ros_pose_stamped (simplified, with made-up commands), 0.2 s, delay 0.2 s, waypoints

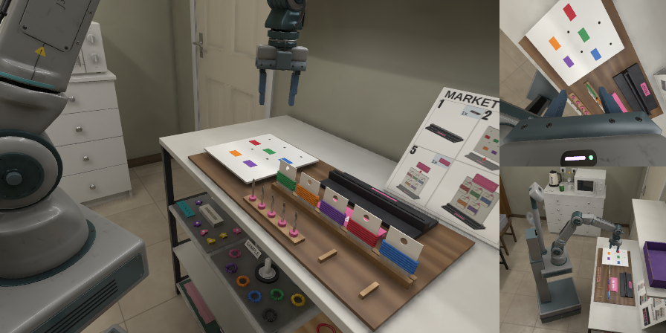R 555 -171 226, 0 1 -100, 58 -81 -1, 61. Base. Camera -79 -477 409, 76 45 -47, 53 -85 5
pose: {position: {x: 0.5554, y: -0.1710, z: 0.2260}, orientation: {x: -0.952, y: -0.307, z: -0.001, w: 0.004}}
gripper: {position: 0.0610}
base: {forward: 0.0000, left: 0.0000, turn_left: 0.000}

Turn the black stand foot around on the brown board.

pose: {position: {x: 0.5732, y: -0.2625, z: 0.2018}, orientation: {x: -0.917, y: -0.399, z: -0.002, w: 0.001}}
gripper: {position: 0.0570}
